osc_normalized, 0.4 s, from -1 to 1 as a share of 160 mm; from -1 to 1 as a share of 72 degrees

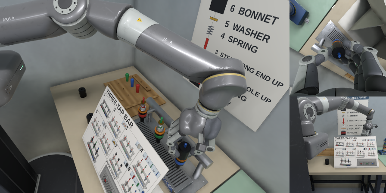R 711 -312 219, -8 4 -100, -86 51 9, 37, tips 0 -29 176, 30 23 177, 0 31 178, -30 24 177. Camera 473 -584 703, 22 73 -65, 97 -24 6

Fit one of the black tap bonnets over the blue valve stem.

[-0.006, -0.011, -0.002, -0.001, 0.000, -0.649, 0.72, 0.000, 0.000, 0.000, 0.000, 0.000, 0.000, 0.000, 0.000, 0.000, 0.000, 0.000, 0.000]
